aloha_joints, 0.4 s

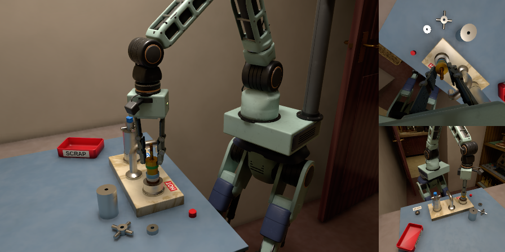R joints -3 22 -10 106 4 52 134, 490 -39 156, -1 0 -100, 61 -79 0, 34. Torso joints 364. Base. Camera 992 601 581, -66 -65 -39, -70 71 0
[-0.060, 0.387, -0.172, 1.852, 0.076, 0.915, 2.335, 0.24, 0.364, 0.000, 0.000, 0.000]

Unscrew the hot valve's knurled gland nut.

[0.077, 0.381, -0.012, 1.853, 0.011, 0.911, 1.535, 0.00, 0.364, 0.000, 0.000, 0.000]
